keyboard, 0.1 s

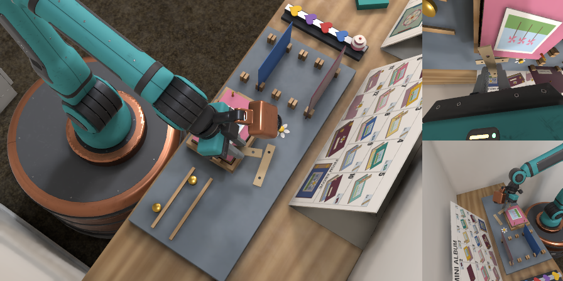R 6 1036 397, 49 87 -9, 17 1 99, 19. Base. Camera 1140, -5 93 37, 100 5 0

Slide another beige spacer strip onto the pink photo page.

> d3 r4 w20 e3 x19
